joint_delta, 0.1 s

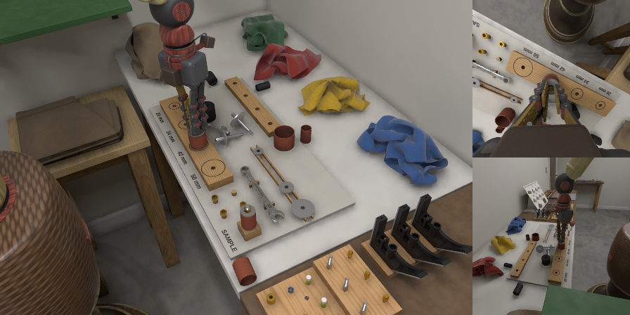R joints -7 9 30 107 -1 34 158, 509 58 105, 0 0 -100, -49 87 -1, 12. Torso joints 250. Base. Camera 310 -681 705, 27 67 -69, 90 -43 -7

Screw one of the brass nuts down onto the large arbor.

R501500501500503499569515
